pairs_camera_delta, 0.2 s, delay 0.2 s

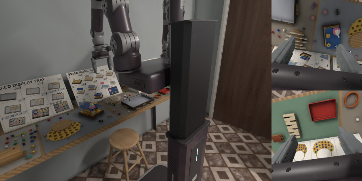R 271 -202 1228, 8 93 36, -77 29 -57, 94. L -213 -136 899, 8 93 36, -77 29 -57, 94. Base. Camera 497, -7 -93 -36

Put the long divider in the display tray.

R: position x=+5 y=+0 z=-1 rotation rx=+0.0 ry=-0.1 rz=+0.2 | L: position x=+5 y=-2 z=-2 rotation rx=+0.0 ry=-0.1 rz=+0.2 | base forward=+10 left=+7 turn_left=-0.8
